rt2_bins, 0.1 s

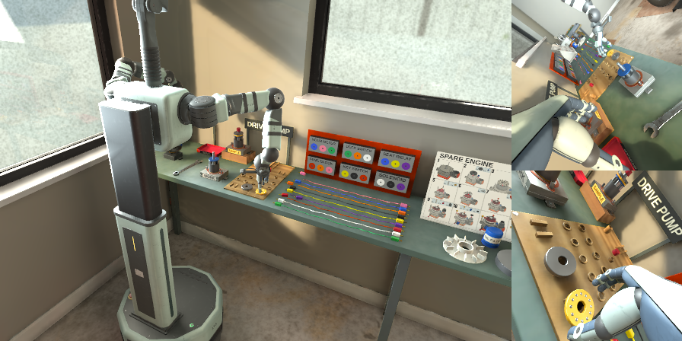R 345 -323 827, 0 0 -100, 95 33 0, 64, tips 12 1 105, 20 77 106, 6 77 105, -8 34 55. L 518 194 1012, 1 0 -100, -5 100 0, 81, tips 13 10 103, 18 -89 104, 3 -89 105, -11 -90 102. Base. Camera -927 -934 1638, 79 40 -46, 46 -89 2

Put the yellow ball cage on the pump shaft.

0 128 128 125 128 128 128 53 128 128 128 128 128 128 128 128 128 128 128 128 128 128 128 128 128 128 0 128 128 128 128 128 128 128 128 128 128 128 128 128 128 128
